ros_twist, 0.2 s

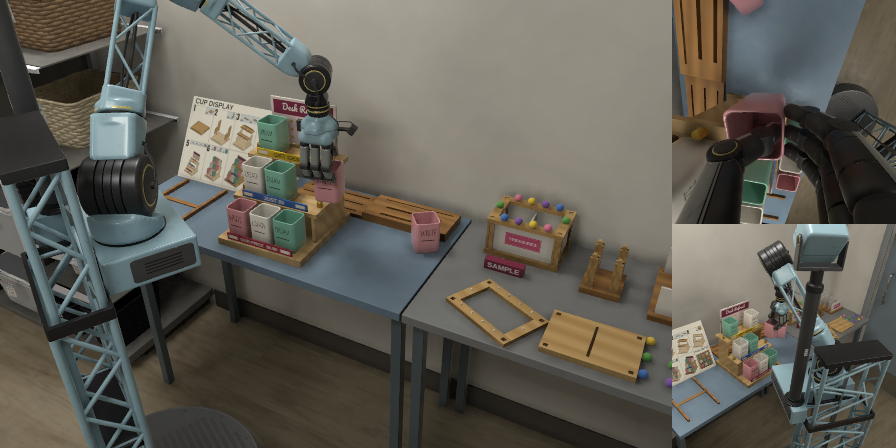R 602 65 265, 4 2 -100, -80 -59 -4, 0, tips 0 -13 175, 30 8 178, 0 8 178, -30 9 177. Base. Camera -137 -1249 1020, 43 74 -52, 85 -52 -3

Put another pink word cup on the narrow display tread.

twist: {linear: {x: -0.096, y: 0.211, z: 0.044}, angular: {x: 0.00, y: -0.05, z: -0.29}}
gripper: {position: 0.000}
thumb: {thumb_x: 0.000, thumb_y: 0.000, thumb_z: 0.000}
index: {index_x: 0.000, index_y: 0.000, index_z: 0.000}
middle: {middle_x: 0.000, middle_y: 0.000, middle_z: 0.000}
ring: {ring_x: 0.000, ring_y: 0.000, ring_z: 0.000}
cmd_vel: {linear: {x: 0.000, y: 0.000}, angular: {z: 0.00}}
